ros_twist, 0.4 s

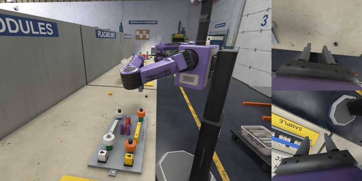R 459 -240 1032, 0 0 -100, -90 43 0, 50. L 358 193 965, -13 -5 -99, 40 -92 0, 40. Base. Camera -171 977 1307, 56 -75 -35, -80 -60 2

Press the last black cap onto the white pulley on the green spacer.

right_twist: {linear: {x: 0.000, y: 0.000, z: 0.000}, angular: {x: 0.00, y: 0.00, z: 0.00}}
right_gripper: {position: 0.050}
left_twist: {linear: {x: 0.042, y: -0.205, z: -0.047}, angular: {x: 0.01, y: 0.01, z: 0.05}}
left_gripper: {position: 0.040}
cmd_vel: {linear: {x: 0.000, y: 0.000}, angular: {z: 0.000}}
